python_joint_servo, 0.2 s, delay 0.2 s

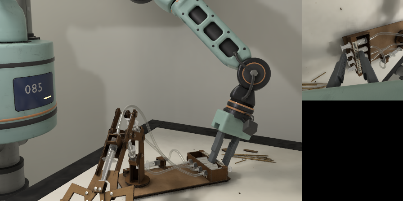R joints -18 85 -18 51 7 63 51, 667 60 24, -24 -27 -93, -62 -70 36, 30. Torso joints 241. Camera 857 -684 356, -43 87 -23, 89 45 1
arm.servo_j([-0.311, 1.482, -0.317, 0.886, 0.118, 1.095, 0.888])
arm.gripper.move(0.030)
torso.move(0.241)

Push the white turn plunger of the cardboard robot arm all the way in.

arm.servo_j([-0.313, 1.475, -0.318, 0.887, 0.117, 1.102, 0.889])
arm.gripper.move(0.040)
